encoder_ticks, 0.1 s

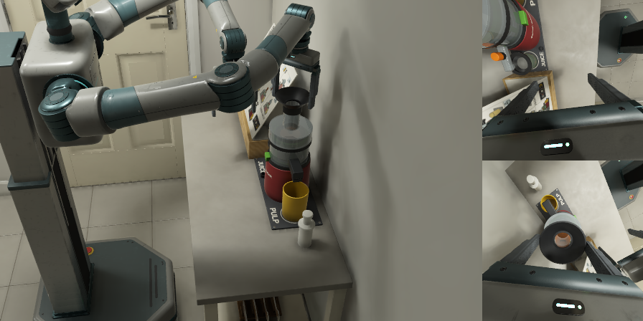R joints 103 15 -90 68 -80 98 6, 709 -66 384, 0 0 -100, -74 67 0, 115. L joints 107 28 -111 111 -81 73 -8, 548 102 243, 0 0 -100, -100 -5 0, 128. Torso joints 742. Base. Camera 354 -1388 1242, 11 77 -63, 99 -14 0
3221,2216,1027,2824,1141,3160,2122,115,3264,2365,784,3315,1130,2875,1957,128,742,0,0,2048

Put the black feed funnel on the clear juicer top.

3221,2217,1027,2824,1141,3161,2122,128,3263,2365,784,3315,1130,2875,1957,128,742,0,0,2048
